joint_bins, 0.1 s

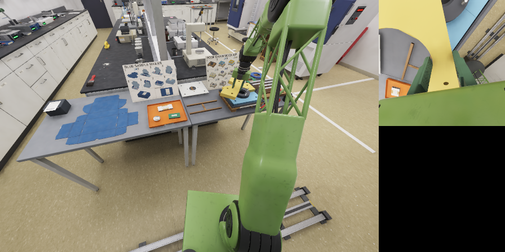R joints 5 37 94 0 49 20, 885 -76 176, 0 1 -100, -43 -90 0, 46. Torso joints 586. Base. Head 5 49. Camera 18 202 704, 66 6 -75, 9 -100 0

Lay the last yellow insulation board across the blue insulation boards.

133 129 126 129 129 154 89 128 128 128 128 128 128
